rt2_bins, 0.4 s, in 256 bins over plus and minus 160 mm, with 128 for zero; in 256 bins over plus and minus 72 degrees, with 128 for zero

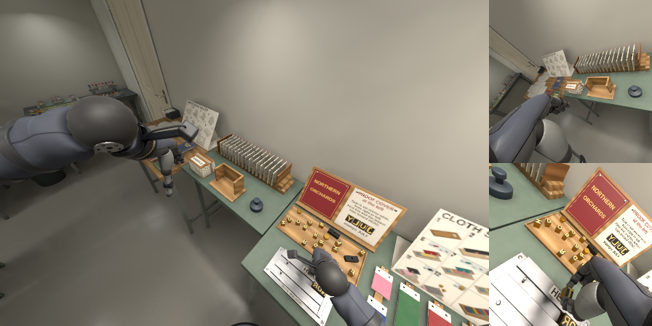R 322 -277 928, -5 5 -100, 80 -59 -7, 6, tips 15 32 124, 15 62 125, 6 45 62, -10 42 56, -22 42 51. L 457 144 1320, 0 0 -100, -100 0 0, 96, tips 15 12 123, 21 -106 124, 4 -106 125, -13 -107 122, -28 -104 102. Base. Camera 134 -7 1617, 76 -7 -65, -10 -100 0

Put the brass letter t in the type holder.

0 109 134 115 130 132 110 255 128 128 128 128 128 128 128 128 128 128 128 128 128 128 128 128 128 128 128 128 128 0 128 128 128 128 128 128 128 128 128 128 128 128 128 128 128 128 128 128
